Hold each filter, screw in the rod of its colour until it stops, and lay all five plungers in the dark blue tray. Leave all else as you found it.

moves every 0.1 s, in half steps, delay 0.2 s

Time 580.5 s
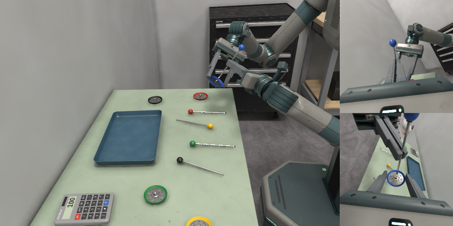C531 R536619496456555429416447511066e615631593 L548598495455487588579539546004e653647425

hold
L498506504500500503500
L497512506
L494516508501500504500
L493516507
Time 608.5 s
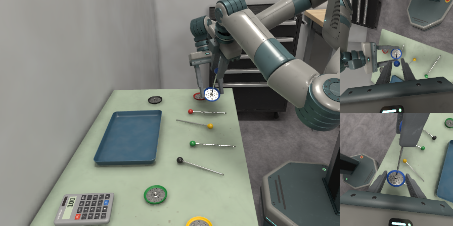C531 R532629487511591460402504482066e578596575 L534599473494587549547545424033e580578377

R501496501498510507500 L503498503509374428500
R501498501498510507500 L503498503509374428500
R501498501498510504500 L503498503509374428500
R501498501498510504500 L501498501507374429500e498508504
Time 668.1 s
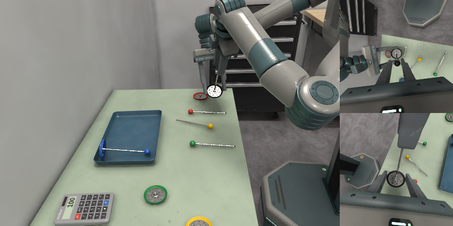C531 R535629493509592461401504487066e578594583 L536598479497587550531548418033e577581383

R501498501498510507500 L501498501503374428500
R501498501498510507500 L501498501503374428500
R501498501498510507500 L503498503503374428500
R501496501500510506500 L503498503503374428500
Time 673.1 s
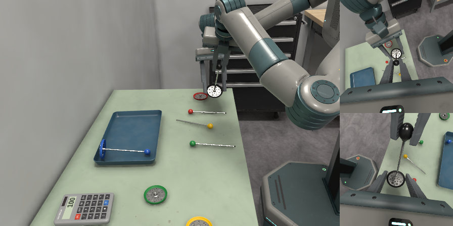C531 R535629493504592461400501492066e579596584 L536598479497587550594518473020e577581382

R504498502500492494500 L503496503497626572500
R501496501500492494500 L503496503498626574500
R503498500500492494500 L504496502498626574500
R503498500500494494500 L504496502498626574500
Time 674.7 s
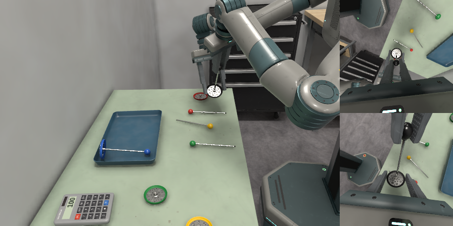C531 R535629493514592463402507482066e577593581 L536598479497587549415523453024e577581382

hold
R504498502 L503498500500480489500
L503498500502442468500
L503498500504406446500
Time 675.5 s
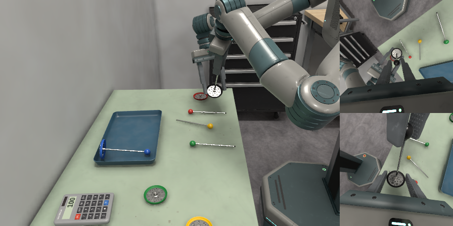C531 R535629493513592462402507482066e577593581 L536598479497587550459545421033e577581382

R501498501498510507500 L504498502505374427500
R501496501498510507500 L504498502505374427500
R501496501500510506500 L501498501505374427500
R501496501500510506500 L501498501503374428500
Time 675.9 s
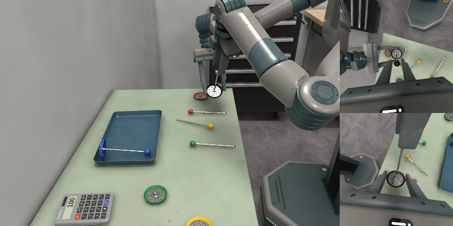C531 R535629493508592462401504488066e578594583 L536598479497587550541546422033e577581382

R501498501500510506500 L501498501503374428500
R501498501500510506500 L503498503503374428500
R501498501500510506500 L503496503503374428500
R501498501497510506500 L503496503503374428500
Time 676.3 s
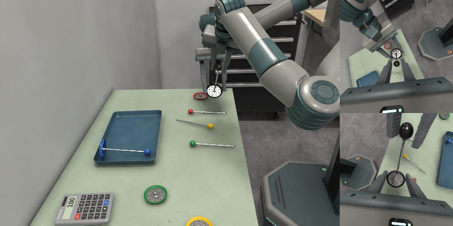C531 R535629493503592461400500494066e579595584 L536598479498587550596517476033e577581382

R501498501497508506500 L503498500505374429500
R501498501498510507500 L503498500505374429500
R501496501500510506500 L503498500505374429500
R503498500500510506500 L503498503503374428500
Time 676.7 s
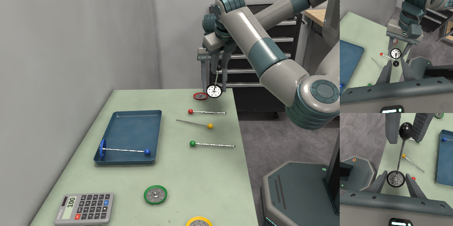C531 R535629493497592460400497500066e580597586 L536598479497587550585476547033e577580382

R501496501500510506500 L503498503505374427500
R503498503500510506500 L503498503505374427500
R501496504500510506500 L503498503503374428500
R501498501498510507500 L503498500503374428500e497506506
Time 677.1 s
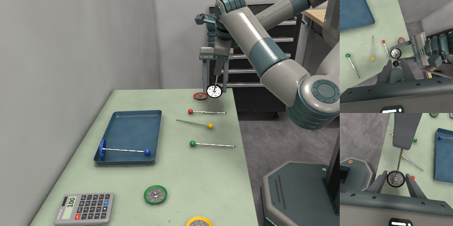C531 R534629493492592461400494506066e581598586 L536598479497586550517451585033e577580382

R501498501498510507500 L504498502503376428500
R501498501500508506500 L504498502503374428500
R501496501498508504500 L503496503503374428500
L501496501503374428500
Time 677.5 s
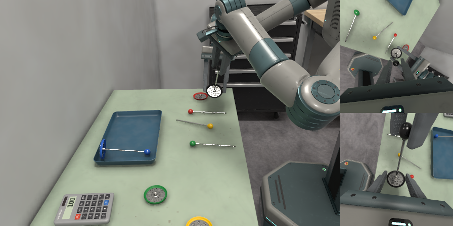C531 R534629493486591461401490512066e582599587 L536598479497587550438459567033e577581382

L501498501503374428500
L501498501504394438500
R501498501501500501500 L504498502502432459500
L504498502502468482500
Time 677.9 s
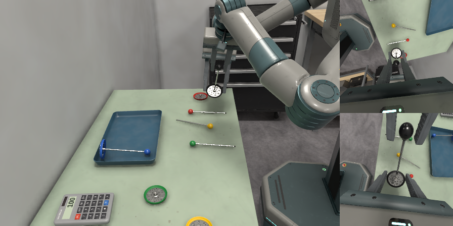C531 R534628493484591461402489514066e582600588 L536598479497587550400495503033e577580382

hold
hold
hold
hold
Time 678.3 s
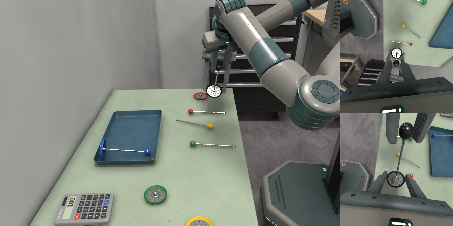C531 R534629493484591462402488514066e582600588 L536598479497587550402508481033e577580382

hold
L501498501
L501500501
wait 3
L503498503500500500467
hold
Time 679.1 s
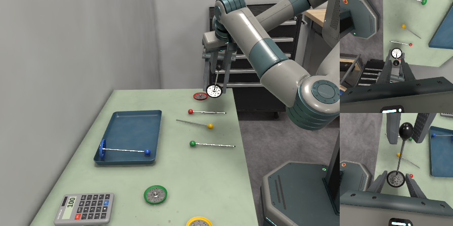C531 R534629493484591462402488514066e582600588 L536598479497587550402507481033e577581382

hold
hold
L501498501500506503500
L501498501498538521500
R504498502499498499500 L501498501496576545500
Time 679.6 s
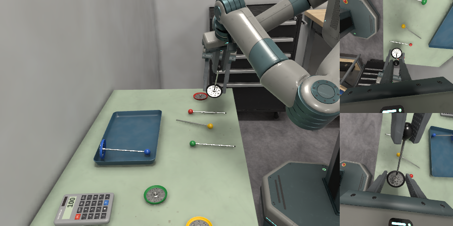C531 R534629493484591462402488514066e582600588 L536598479497587550402508481020e577581382

R504498502500494497500 L504496502497608564500
R504498502500492497500 L503496503495620571500
R504498502502490496500 L501496501497624572500
R504498502500490494500 L501496501497626572500
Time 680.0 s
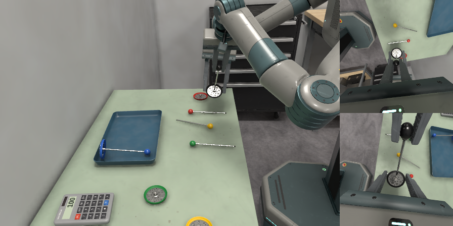C531 R534629493485591461401489513066e582600588 L536599479498587550402488516020e577581382

R504498502500490494500e496496490 L501496501498626574500
R504498502500490497500 L501496501498626574500
R504498502500490497500 L503496503498626574500
R504500502500490497500 L503496503498626574500
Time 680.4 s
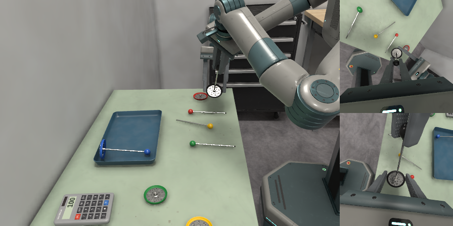C531 R534628493490592461401493508066e581599587 L536598479498587549449456574020e576580382

R506500500502488496500 L503496503498626574500
R504500502502488496500 L503496503498626574500
R504500502502490496500 L503496503497626572500
R504500502500490497500 L503496503497626572500
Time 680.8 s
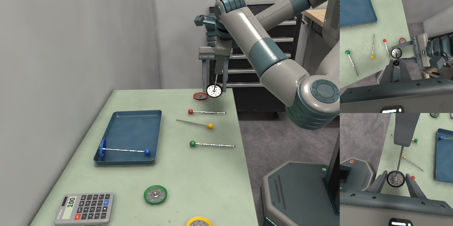C531 R535628493495592460400496503066e581598586 L536599479497587549531454583020e577580382

R504500502500490497500 L503496503497628572500
R504498502500490497500 L503496503498628571500
R503498500502490496500 L501496501498628571500
R503498500502490496500 L503496500497626572500
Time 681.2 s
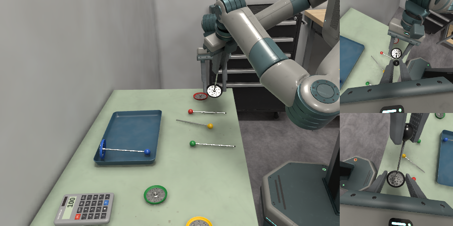C531 R535629493500592461400499497066e580597585 L536599479497587549592483536020e577580382

R503498500502490496500 L503496500497626572500
R503498503500492497500 L504498502497626572500
R503498503500492494500 L503496503497626572500
R503498503500492494500 L503498503495626573500
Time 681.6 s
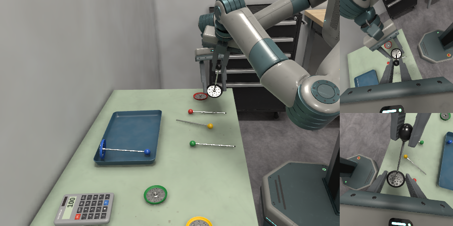C531 R535628493505592461400502491066e579595584 L536598479497587550590524464020e577581382

R503498503500490494500 L503496503495626573500
R504500502500492494500 L504498502495626573500
R504498502500492494500 L503498500495628573500
R504498502500492494500 L503498500495628573500e498508507
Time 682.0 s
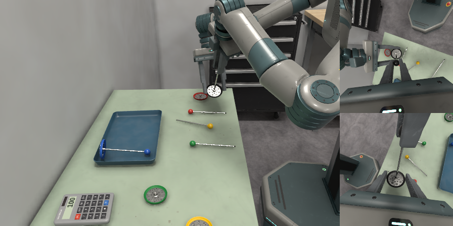C531 R535628493509592462401504487066e578594583 L536598479497587550528548417020e577581382

L503496500495628573500
L504496502497624572500
L503496503497592552500
L503496503498552530500
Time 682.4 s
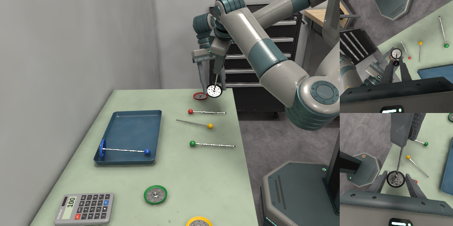C531 R535629493513592462402507483066e577593582 L536599479497587550447541426021e577581383

hold
hold
hold
L503498500500502503522
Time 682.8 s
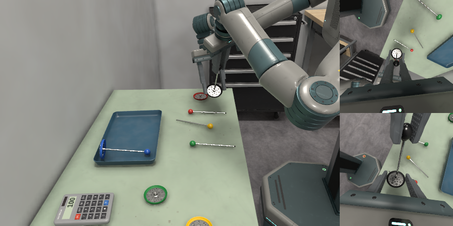C531 R535628493513592462402507483066e577593582 L536598479498587550415524453020e576581383

hold
hold
hold
L503498503500498500500
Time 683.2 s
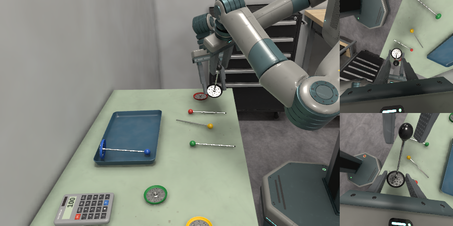C531 R535629493514592462402507482066e577593581 L536598479497587550414524454042e577581383

L503498503500488494500
L504496504499472487500
L504496502501444472500
L504496502503418456500
